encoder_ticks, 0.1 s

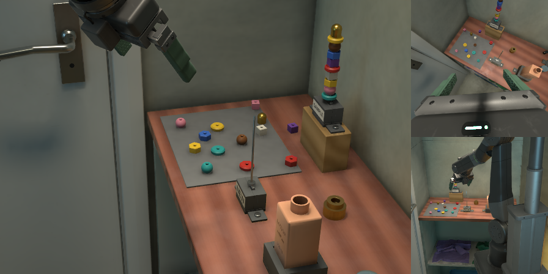R joints -23 13 106 -13 28 20, 528 107 1105, 56 13 -82, 22 -97 0, 110. Torso joints 482. Camera 121 -592 1468, 49 70 -51, 82 -57 0
1784,2196,3251,1903,2361,2274,110,482

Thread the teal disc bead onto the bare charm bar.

1783,2190,3246,1907,2372,2271,110,461
